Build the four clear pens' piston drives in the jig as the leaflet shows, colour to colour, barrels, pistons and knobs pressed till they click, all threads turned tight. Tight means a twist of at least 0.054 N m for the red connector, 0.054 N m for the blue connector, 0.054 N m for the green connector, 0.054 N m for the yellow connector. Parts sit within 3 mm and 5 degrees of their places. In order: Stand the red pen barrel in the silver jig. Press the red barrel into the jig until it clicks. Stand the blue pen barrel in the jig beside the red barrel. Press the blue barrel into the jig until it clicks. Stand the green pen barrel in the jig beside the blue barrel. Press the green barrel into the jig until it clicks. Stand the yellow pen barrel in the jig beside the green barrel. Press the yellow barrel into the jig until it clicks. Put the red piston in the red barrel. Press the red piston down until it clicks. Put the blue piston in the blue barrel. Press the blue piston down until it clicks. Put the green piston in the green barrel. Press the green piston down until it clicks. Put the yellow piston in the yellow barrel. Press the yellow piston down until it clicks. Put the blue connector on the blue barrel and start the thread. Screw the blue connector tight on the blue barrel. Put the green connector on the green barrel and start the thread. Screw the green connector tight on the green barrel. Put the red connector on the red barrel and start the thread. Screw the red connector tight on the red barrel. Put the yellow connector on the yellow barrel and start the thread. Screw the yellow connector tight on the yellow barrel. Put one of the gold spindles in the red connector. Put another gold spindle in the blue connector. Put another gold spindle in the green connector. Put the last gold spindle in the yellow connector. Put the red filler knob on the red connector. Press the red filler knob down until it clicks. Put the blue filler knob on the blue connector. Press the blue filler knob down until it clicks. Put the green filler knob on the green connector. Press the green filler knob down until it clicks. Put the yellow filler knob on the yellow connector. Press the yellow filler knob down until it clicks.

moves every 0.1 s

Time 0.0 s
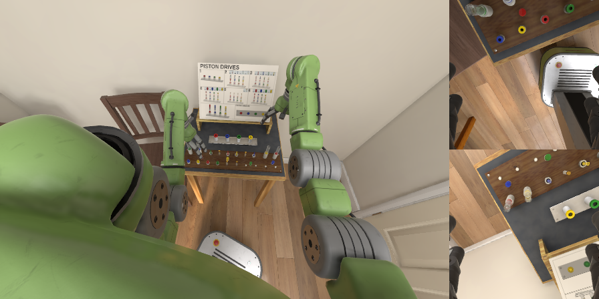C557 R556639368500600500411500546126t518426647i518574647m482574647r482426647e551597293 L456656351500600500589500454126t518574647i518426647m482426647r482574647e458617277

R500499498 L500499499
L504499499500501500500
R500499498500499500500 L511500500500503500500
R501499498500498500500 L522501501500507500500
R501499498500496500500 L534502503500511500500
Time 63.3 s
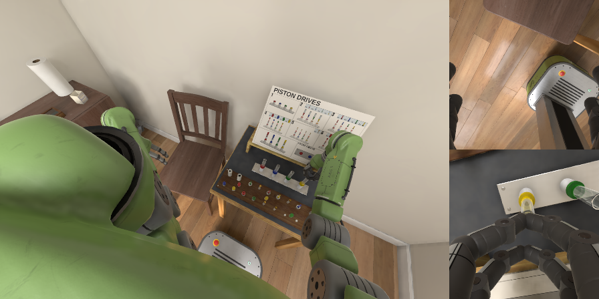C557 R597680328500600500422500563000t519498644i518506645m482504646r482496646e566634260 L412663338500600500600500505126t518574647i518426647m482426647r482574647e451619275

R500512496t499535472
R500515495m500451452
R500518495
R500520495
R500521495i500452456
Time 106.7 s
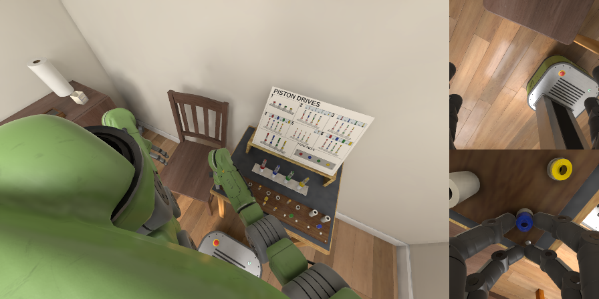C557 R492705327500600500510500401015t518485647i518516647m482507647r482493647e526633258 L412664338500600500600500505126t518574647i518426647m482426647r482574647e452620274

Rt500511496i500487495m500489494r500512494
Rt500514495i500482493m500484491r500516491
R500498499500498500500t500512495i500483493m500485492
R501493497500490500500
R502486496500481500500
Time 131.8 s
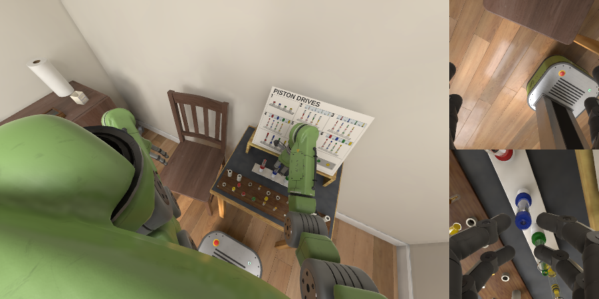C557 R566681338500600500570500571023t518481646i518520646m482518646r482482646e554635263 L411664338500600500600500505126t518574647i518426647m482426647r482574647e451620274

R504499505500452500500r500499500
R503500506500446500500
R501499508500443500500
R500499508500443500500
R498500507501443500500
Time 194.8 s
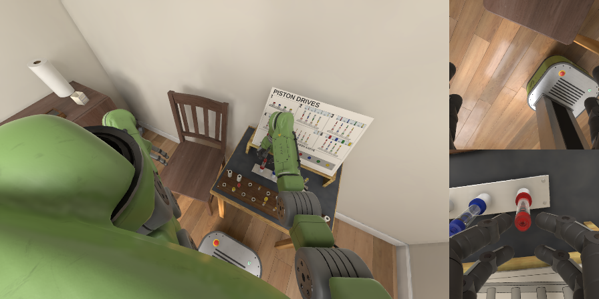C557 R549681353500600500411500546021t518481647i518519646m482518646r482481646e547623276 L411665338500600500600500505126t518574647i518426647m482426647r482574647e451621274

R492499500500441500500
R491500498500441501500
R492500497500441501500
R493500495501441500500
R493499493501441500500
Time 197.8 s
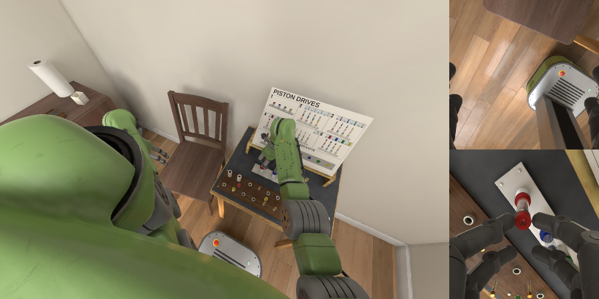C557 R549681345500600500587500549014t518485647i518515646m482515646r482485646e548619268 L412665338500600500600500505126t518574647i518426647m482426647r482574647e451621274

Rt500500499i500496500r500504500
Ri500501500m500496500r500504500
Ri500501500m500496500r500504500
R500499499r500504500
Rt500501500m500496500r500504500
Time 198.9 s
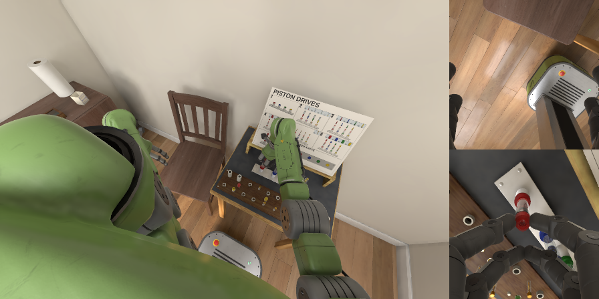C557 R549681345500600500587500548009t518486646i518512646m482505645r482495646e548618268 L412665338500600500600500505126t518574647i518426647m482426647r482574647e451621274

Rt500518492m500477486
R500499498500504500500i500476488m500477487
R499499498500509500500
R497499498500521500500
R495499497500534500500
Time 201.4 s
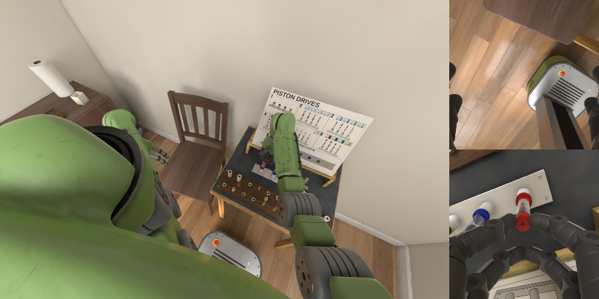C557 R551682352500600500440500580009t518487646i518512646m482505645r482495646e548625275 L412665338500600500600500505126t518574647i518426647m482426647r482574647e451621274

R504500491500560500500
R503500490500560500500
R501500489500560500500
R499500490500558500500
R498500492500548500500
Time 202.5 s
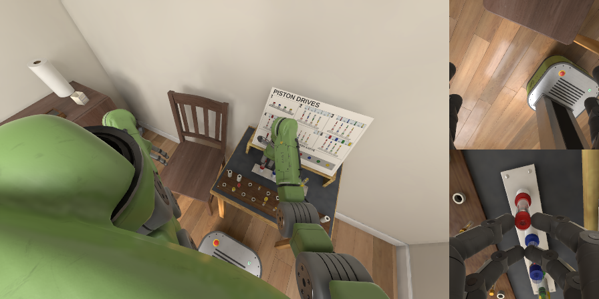C557 R551682346500600500562500578013t518484646i518514646m482507646r482493646e548630269 L412665338500600500600500505126t518574647i518426647m482426647r482574647e451621274

Rt500495500i500505500m500507500r500493500
Ri500505500m500510500r500490500
Rt500498500i500503500
R501499499500497500500m500506501r500493501
R502500501500482500500t500501500
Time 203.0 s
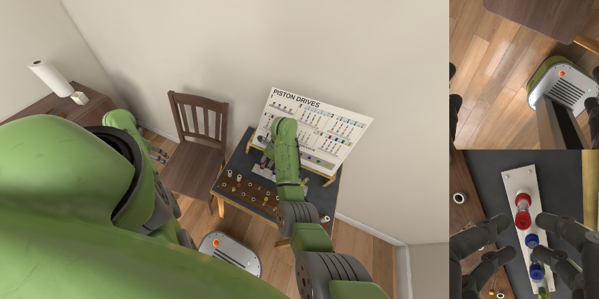C557 R551681346500600500562500578022t518480646i518519646m482516646r482484646e548630270 L412665338500600500600500505126t518574647i518426647m482426647r482574647e451621274

R503500503500465500500
R503499505500453500500m500501500
R502499507501446500500m500501500
R500500507501443500500
R498500507500443500500
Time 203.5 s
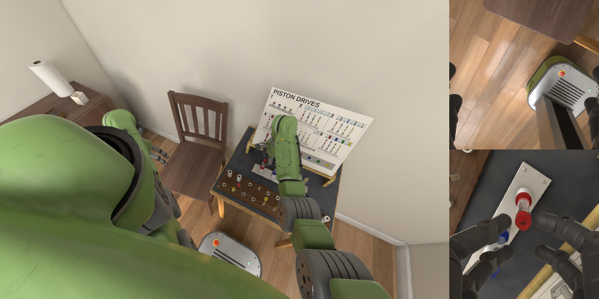C557 R551682350500600500481500598022t518481646i518519646m482519646r482481647e548627273 L411665338500600500600500505126t518574647i518426647m482426647r482574647e451621274

R496499507500443500500
R495499506500442500500
R494499504500442500500
R493499503501442500500
R492499501501443500500
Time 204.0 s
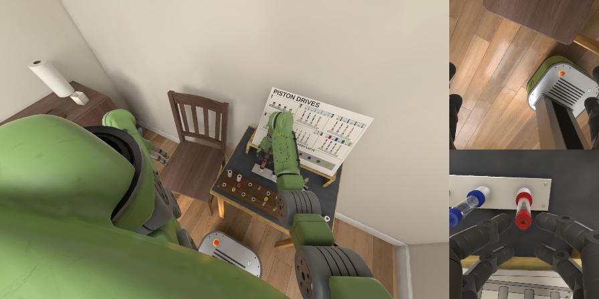C557 R549682353500600500409500541022t518481646i518519646m482519646r482481647e547623276 L411665338500600500600500505126t518574647i518426647m482426647r482574647e451621274

R492500498500445500500
R493499498500452500500
R495500497500462500500
R497499497500476500500
R498500497500488500500
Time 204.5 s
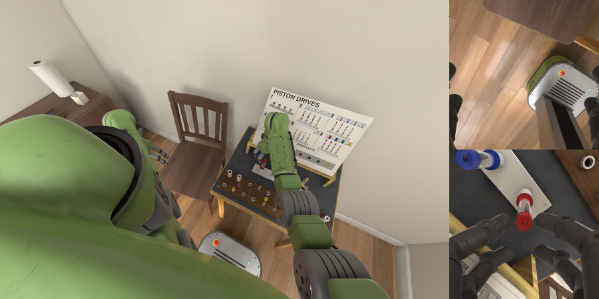C557 R545682353500600500410500455022t518481646i518519646m482519646r482481647e546622276 L412665338500600500600500505126t518574647i518426647m482426647r482574647e451621274

R499499499500495500500
hold
hold
hold
R501498499
Rt500502500i500498500m500498500r500503500
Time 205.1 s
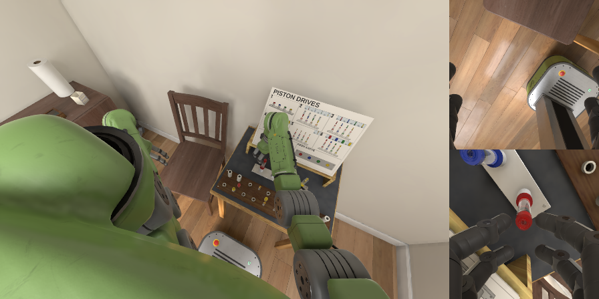C557 R545682353500600500413500452022t518481646i518519646m482519646r482481647e546622276 L412665338500600500600500505126t518574647i518426647m482426647r482574647e451621274

Rt500505500i500496500m500495500r500506500
R501499498
Rt500505500i500496500m500495500r500506500
Rt500505500i500496500m500495500r500506500
Rt500505500i500501500m500495500r500506500
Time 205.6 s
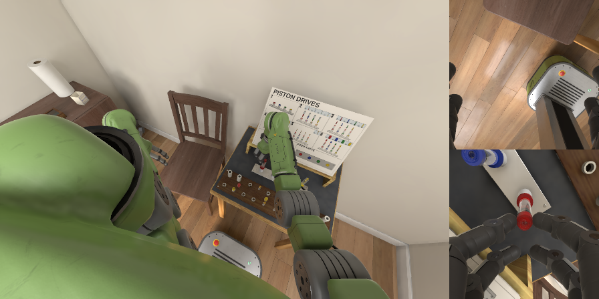C557 R545681353500600500412500452012t518487647i518515647m482512647r482489647e546622276 L412665338500600500600500505126t518574647i518426647m482426647r482574647e451621274

Rt500499500i500501500m500495500r500506500
Rm500495500r500506500
Rm500495500
Rt500502499i500498499m500499499r500502499
Rt500518493i500476490m500478488r500523487
Rt500531482i500458473m500461470r500540468
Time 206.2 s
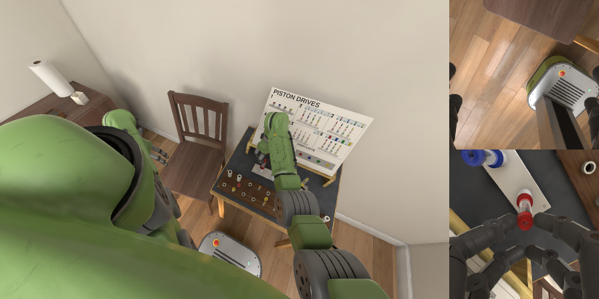C557 R545682353500600500412500452011t518488646i518515646m482507646r482495647e546622276 L412665338500600500600500505126t518574647i518426647m482426647r482574647e451621274

Rt500539472i500449457m500452454r500548451
R501499499501503501500i500450458m500453455r500547453
R501499499501508500500i500450458m500453456
R503499500500519500500
R504499500500530500500t501536474r500547454
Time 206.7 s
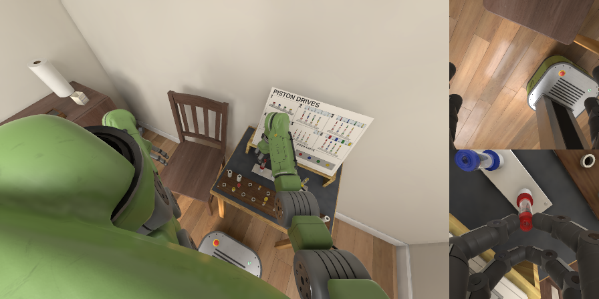C557 R545682353500600500409500459007t518490645i518514646m482505645r482497645e546623276 L411665338500600500600500505126t518574647i518426647m482426647r482574647e451621274

R506499500500541500500
R508500498500548500500
R509501497500551500500
R508502495500553500500
R507502494500553500500
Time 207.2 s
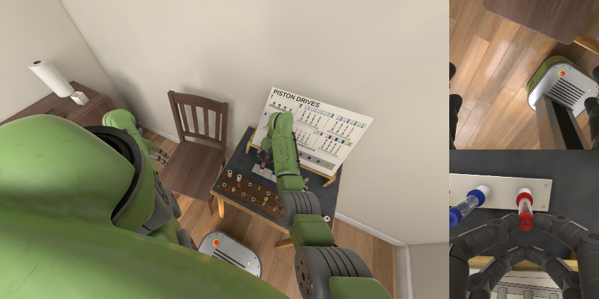C557 R549682353500600500412500548007t519490645i518514645m482505645r482497645e548624275 L412665338500600500600500505126t518574647i518426647m482426647r482574647e451621274

R506503493500552500500
R505503492500552500500
R504502491500553500500
R503503491500553500500
R501503491500551500500
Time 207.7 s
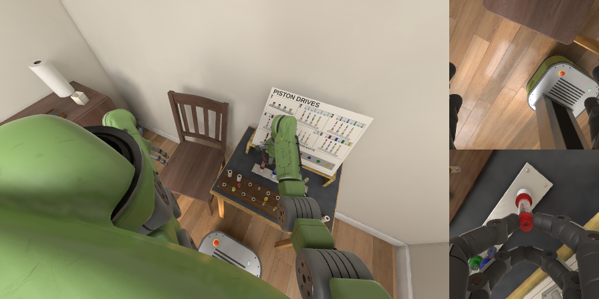C557 R551682350500600500480500598007t518490645i518514645m482505645r482497645e549628273 L412665338500600500600500505126t518574647i518426647m482426647r482574647e451622275

R501502492499542500500
R500503493499531500500
R500503496500517500500
hold
hold
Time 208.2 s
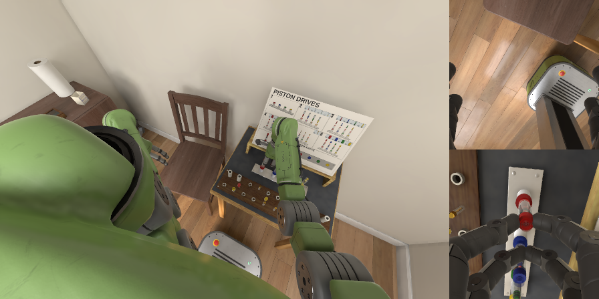C557 R551682348499600501536500593007t518490645i518514645m482505645r482497645e549630271 L412665338500600500600500505126t518574647i518426647m482426647r482574647e452622275

hold
R501500499t500528482i500458472m500461470r500539468
R501498499t500510495i500483493m500485492r500516492
R501497499t500499500i500500501m500500501r500500501
R501497499t500499500i500501500m500501500r500499500
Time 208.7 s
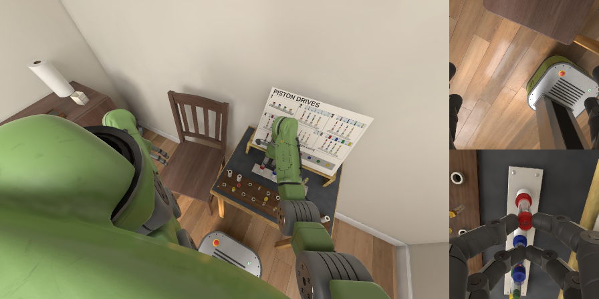C557 R551682347499600500536500593010t518488646i518515646m482507645r482496646e549629270 L412665338500600500600500505126t518574647i518426647m482426647r482574647e451621274

Rt500499500i500502500m500501500r500499500
R500497499t500502499i500499499m500498499r500502499
R500494499t500499499i500502499m500501499r500499499
R500490499500496500500t500493500i500507500m500509500r500489500
R500486502500477500500t501490500m500511500r500487500
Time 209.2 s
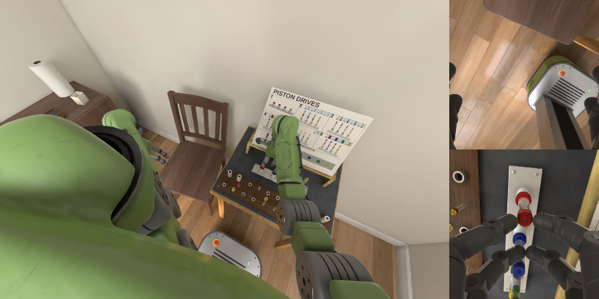C557 R551679347500600500534500594016t518486645i518518646m482510645r482493646e548629271 L411665338500600500600500505126t518574647i518426647m482426647r482574647e451621274

R499484504500456500500t500494501i500505501m500510501r500488501
R491485501500446500500t500499501i500500501
R483489495500444500500i500498500
R473494488500443500500
R465498483500443500500r500499500
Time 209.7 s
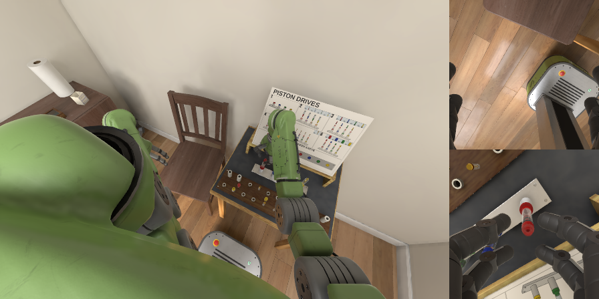C557 R546673347500600500454500589025t518480647i518521647m482519646r482481647e545626271 L411665338500600500600500505126t518574647i518426647m482426647r482574647e451621274

R461503480501443500500i500499500
R459507478500444500500
R458510477500444500500
R459513477500444500500
R461518475500444500500
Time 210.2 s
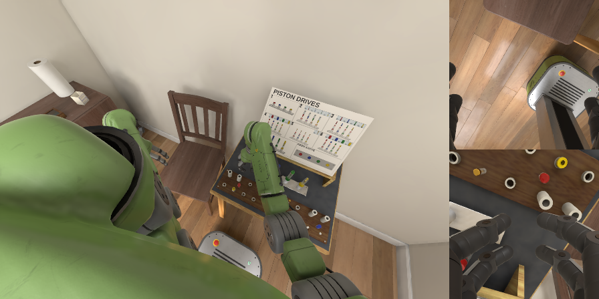C557 R522677336500600501400500494023t518480647i518520646m482519646r482480647e537630261 L412665338500600500600500505126t518574647i518426647m482426647r482574647e452621274

R463521475500444500500
R467524476500444500500
R472526477500443500500
R480526480500444501500
R486524483500444501500
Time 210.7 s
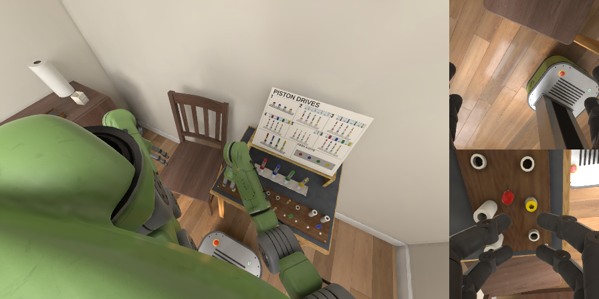C557 R506691324500600500455500411023t518480647i518520646m482519646r482480647e533635252 L412665338500600500600500505126t518574647i518426647m482426647r482574647e452621275

R493520486500444500500
R497516489500445500500
R500512491500453500500
R501508493501464501500
R501505495500479501500
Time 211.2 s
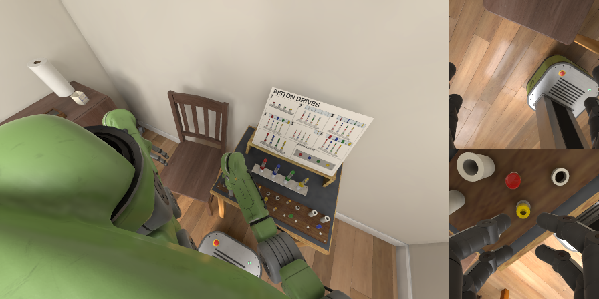C557 R504698319500600500537500407023t518480647i518520646m482519646r482480647e534636247 L412665338500600500600500505126t518574647i518426647m482426647r482574647e452621275

R501503498
hold
hold
hold
R500507500
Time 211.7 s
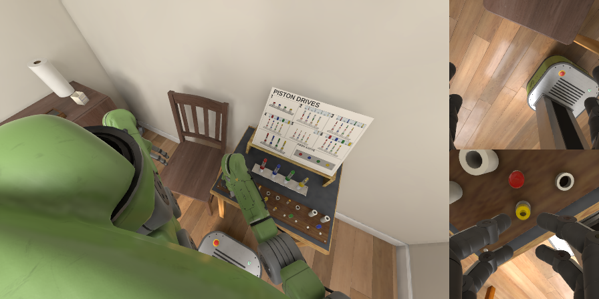C557 R504700318499600500548500412023t518480647i518520646m482519646r482480647e534636247 L412665338500600500600500505126t518574647i518426647m482426647r482574647e452621275

R501515501
R501513501
R501508500t500503500i500498500m500498500r500503500
R500504499501500500500t500505500i500495500m500496500r500505500
R500502498t500505500r500505500
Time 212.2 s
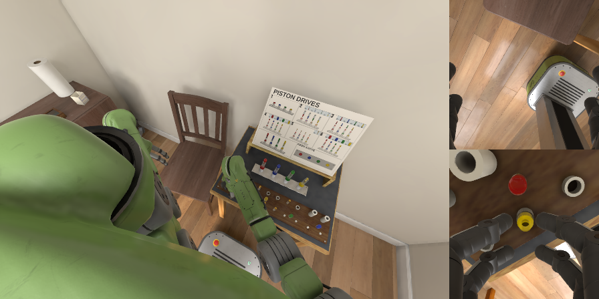C557 R504705319499600500548500412021t518482647i518519646m482519646r482481647e534637248 L412665338500600500600500505126t518574647i518426647m482426647r482574647e452621274

Rt500505500i500495500m500496500r500506500
R501500499t500505500i500495500m500496500r500506500
Rt500503500i500498500m500496501r500506500
Rt500500499i500500499m500496501r500506500
Rt500499499i500500499m500495500r500506499
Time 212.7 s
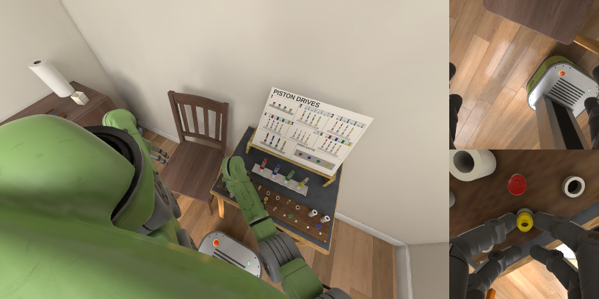C557 R504706319500600500548500412013t518487647i518516647m482513647r482490647e534638248 L412665338500600500600500505126t518574647i518426647m482426647r482574647e452621275

Rm500494500r500506500
Rm500494500
R500499499m500495500
Rt500504499i500494498m500494497r500506497
Rt500508497i500488496m500489493r500512493
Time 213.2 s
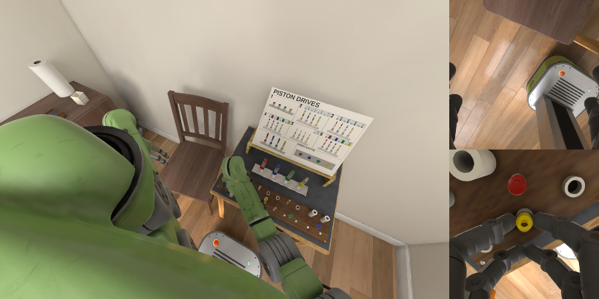C557 R504706319500600500548500412013t518486646i518516646m482507648r482494648e534638248 L412665338500600500600500505126t518574647i518426647m482426647r482574647e452621275

R500498499t500511495i500484493m500484490r500517490
R500493499500499500500i500485494m500485492
R501485499500497500500t500511496i500485494m500484493
R506474498500494500500t500510496r500515492
R513464497500492500500t500508497i500487495m500487494r500513494
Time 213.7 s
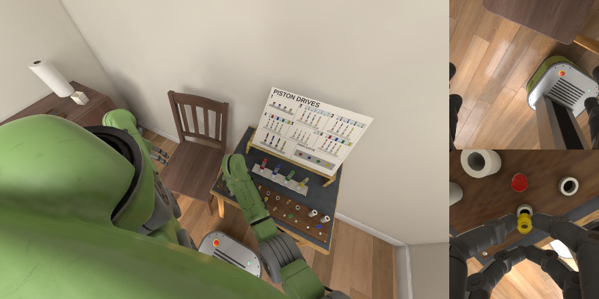C557 R505700319500600500552500414009t518488646i518514646m482507646r482496646e534636247 L412665338500600500600500505126t518574647i518426647m482426647r482574647e452621274

R525460498500490500500t500507497i500489496m500488495r500511495
R536462498500488499500t500508497i500487496m500487494r500513494
R544467498500486499500t500509496i500485494m500485492r500515492
R548472498499484500500t500510496m500484492
R552477498499483500500
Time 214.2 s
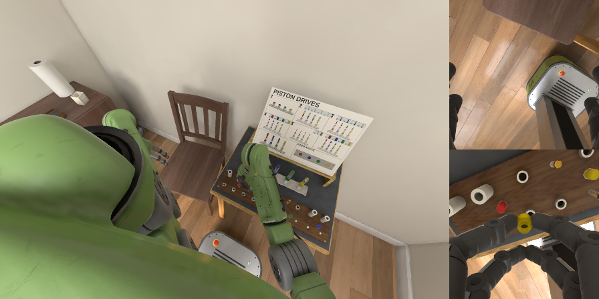C557 R524681319499600501570501429009t518488646i518514646m482507646r482496646e541632244 L412665338500600500600500505126t518574647i518426647m482426647r482574647e451621275

R554481498500482499500
R556484498500482499500i500485494
R557486498499482499500
R557488499499482499500
R557491499500482499500
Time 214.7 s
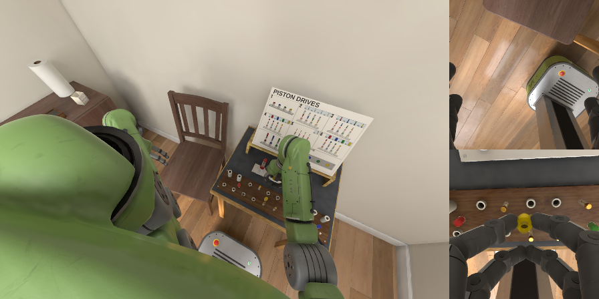C557 R553673319499600500589501455009t518488646i518514646m482507646r482496646e548626243 L412665338500600500600500505126t518574647i518426647m482426647r482574647e451621275

R557493499500482499500
R556495499500483499500
R554496499500485499500
R549499499501487499500
R541501500501489499500
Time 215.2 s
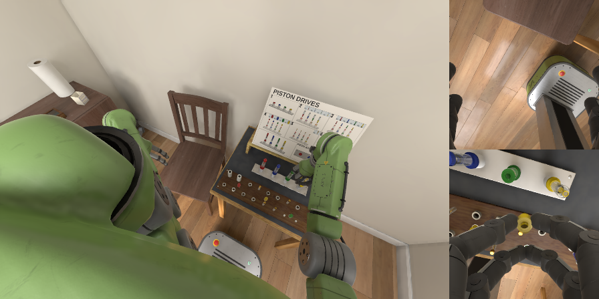C557 R579671319499600500598501481009t518488646i518514646m482507646r482496646e557621247 L411665338500600500600500505126t518574647i518426647m482426647r482574647e451621275

R532503500500490499500
R522504499500493499500
R514505499500496499500t500507497i500489496m500489495r500511495
R507505499t500504499i500494498m500493497r500507497
R502504499
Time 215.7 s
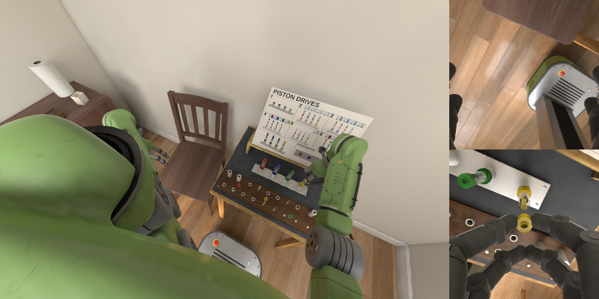C557 R593673319500600500600500494010t518488646i518514646m482507646r482496646e561621249 L411665338500600500600500505126t518574647i518426647m482426647r482574647e451621275

hold
R500500499
hold
hold
R500504501
R499509504
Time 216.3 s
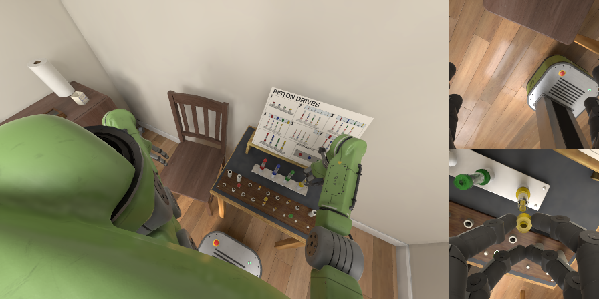C557 R593674319500600500600500494011t518487647i518514646m482507646r482496646e561621250 L411665338500600500600500505126t518574647i518426647m482426647r482574647e451621275

R499512503
R500512501
R500511499
R500507499
R501504499
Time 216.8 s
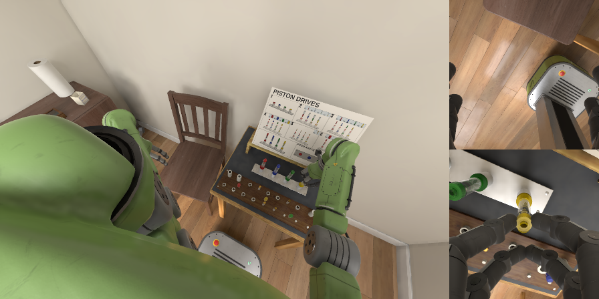C557 R593680320500600500600500494011t518487647i518514646m482507646r482496646e561623250 L411665338500600500600500505126t518574647i518426647m482426647r482574647e451621275

R501502499
hold
Rt500506498i500493498m500492497
Rt500505498i500494498m500493497
Rt500506498i500493498m500492497
R500500499500502500500t500508497i500489496m500488495r500511495
R499500499500511500500t500512495i500484494m500483492r500516492
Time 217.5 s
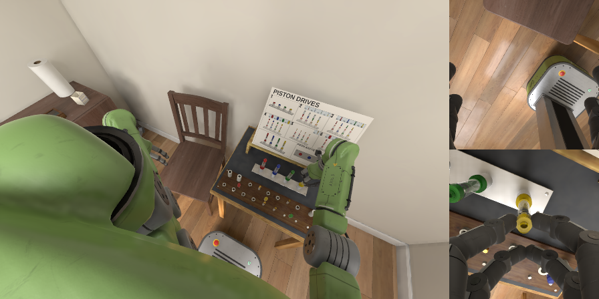C557 R593681321500600500600500491010t518487646i518514646m482507646r482496646e561624250 L411665338500600500600500505126t518574647i518426647m482426647r482574647e451622275

R497500499500524500500t500513494i500482492m500481490r500519490
R495500501500539501500t500515493i500480491m500479489r500521488
R493500502500550501500t500516493i500479490m500478488r500522488
R493500504500555500500t500515493
R494500505500556500500
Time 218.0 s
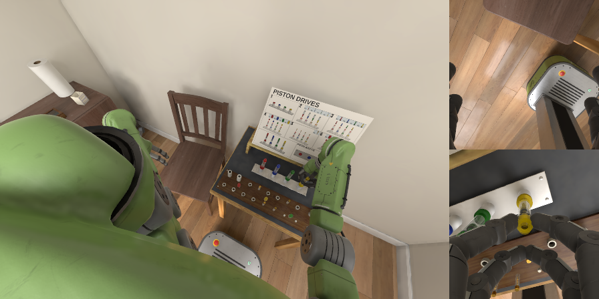C557 R590681322500600500570500428008t518489646i518513646m482507646r482496646e560626251 L411665338500600500600500505126t518574647i518426647m482426647r482574647e451621275

R496500506500557500500
R497500507500557500500
R499500507500557500500
R501500507500557500500
R502500507500556500500
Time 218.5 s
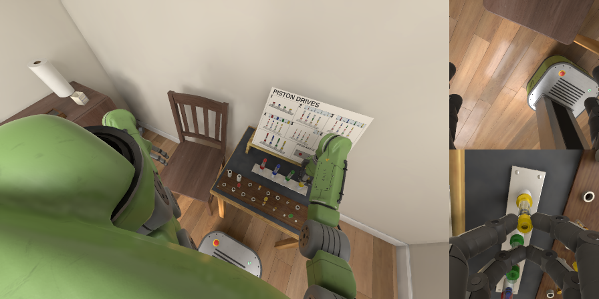C557 R589681326500600500463500407008t518489646i518513646m482507646r482496646e561629255 L411665338500600500600500505126t518574647i518426647m482426647r482574647e451621275

R504500506501556500500
R505500505501557500500
R507500504500557501500
R508500503500557501500
R508500501500557500500
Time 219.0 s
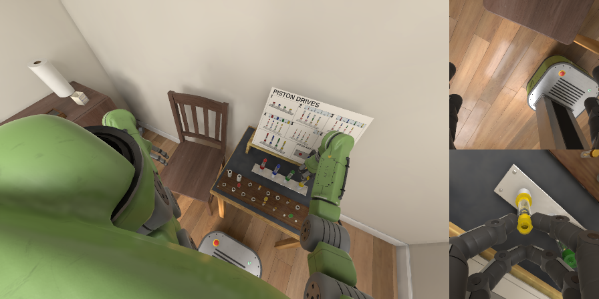C557 R593681329500600500401500486008t518488646i518513646m482507646r482496646e563630259 L411665338500600500600500505126t518574647i518426647m482426647r482574647e451622275

R508500499500556500500
R508500498500556500500
R508500496500556500500
R507500494500556500500
R506500493500557500500
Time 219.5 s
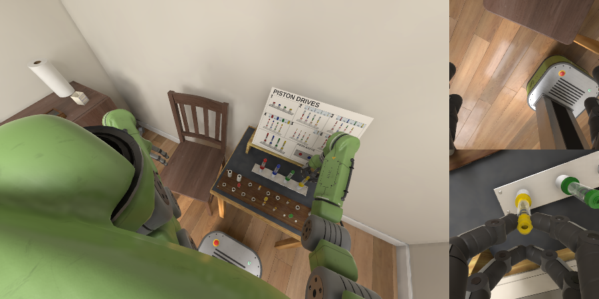C557 R596681327500600500438500578008t518488646i518513646m482507646r482496646e565632259 L411665338500600500600500505126t518574647i518426647m482426647r482574647e451621275

R505500492500557500500
R503500491500556500500
R501500491500556500500
R500500491500557500500
R498500491500557500500
